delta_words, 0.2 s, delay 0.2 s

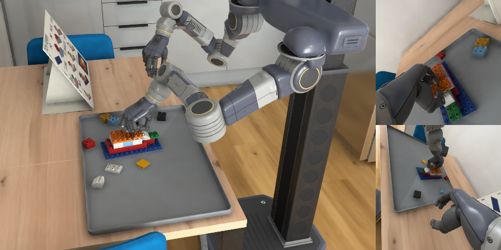R -96 765 1554, 0 100 0, -51 0 -86, 36, tips 15 21 124, 23 73 126, 6 72 126, -10 40 66, -21 39 60. L -154 850 1269, 0 100 0, 95 0 30, 8, tips 18 -31 107, 18 -62 108, 7 -45 63, -10 -43 56, -22 -42 51. Base. Camera 907, 1 54 84, 100 -2 0

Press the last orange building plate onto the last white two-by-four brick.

R right 0 close 1t500500500i500500500m500500500r500500500l500500500 L left 3 down 1 near 2 tipaway 0 close 8t500493496i502509495m500500500r500500500l500500500
